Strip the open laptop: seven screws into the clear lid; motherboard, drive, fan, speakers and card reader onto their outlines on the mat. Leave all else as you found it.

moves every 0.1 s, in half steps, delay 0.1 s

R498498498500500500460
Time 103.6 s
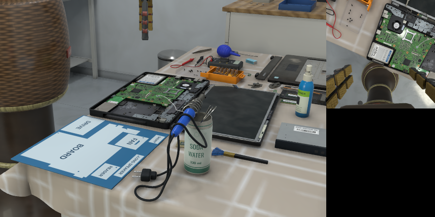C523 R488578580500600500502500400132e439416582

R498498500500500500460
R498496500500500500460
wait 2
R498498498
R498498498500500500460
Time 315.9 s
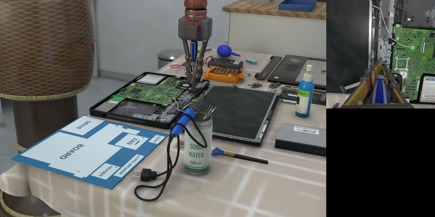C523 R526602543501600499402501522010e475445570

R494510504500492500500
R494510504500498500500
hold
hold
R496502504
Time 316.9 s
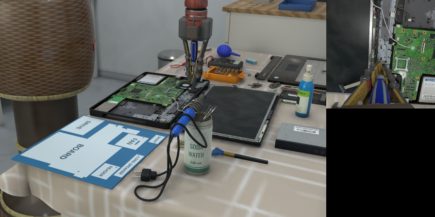C523 R526601544500600500410500544010e475444570

R498502502
hold
R498500502
hold
hold
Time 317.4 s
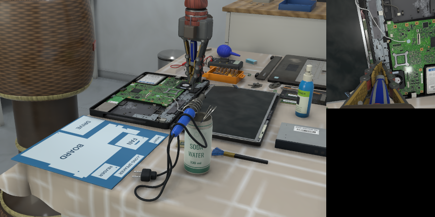C523 R526602544500600500412500548010e475445570

R496504502
R494510502500492500500
R494510502500454500500
R496510502500418500500
R496510502500432500500
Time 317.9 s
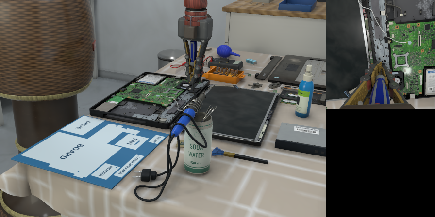C523 R526602543501600500405501530010e475445570

R496510502500468500500
hold
hold
hold
R496506502
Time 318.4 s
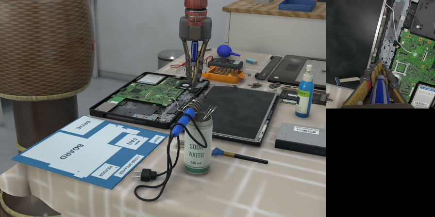C523 R526602543501600500400501509010e475445570

R498502502498492500500
R498500502498454500500
R498500502500410500500
R498500502500386500500
R498500502500380500500
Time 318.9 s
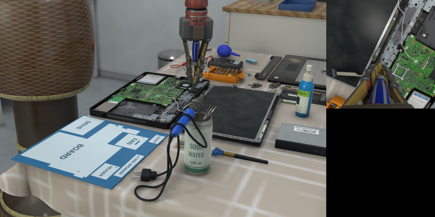C523 R526602543500600500405500470010e475445570

R498500502500380500500
R498500502500380500500
R498500502500380500500
R498500504498380500500
R498500504498380500500
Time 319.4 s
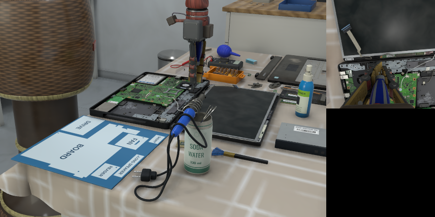C523 R527602543500600500467500406010e475445570

R498500504500380500500
R498500504500380500500
R496500502500380500500
R496500504500380500500
R496500504500380500500
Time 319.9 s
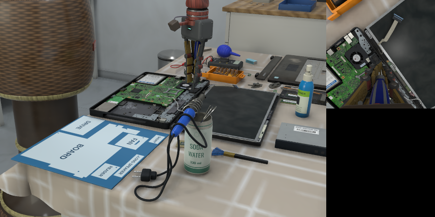C523 R527602544500600500572500430010e475445570

R496500504500380500500
R496500504500380500500
R496500504500380500500
R496500502500386500500
R496500502500424500500
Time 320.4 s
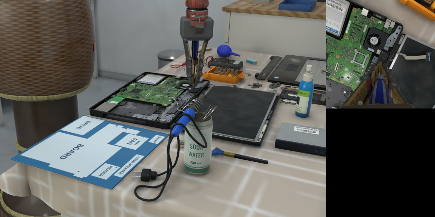C523 R526602544500600500597500525010e475445571

hold
hold
hold
R496496502
R496494504500506500500
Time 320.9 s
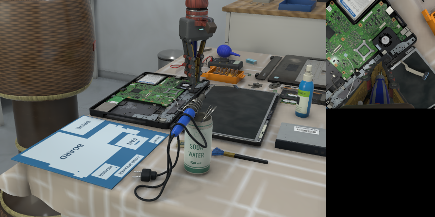C523 R526602544500600499589500547010e475445571

R498494502500544500500
R500494502500588500500
R500496500500614500500
R500496500500620500500
R500496500500620500500
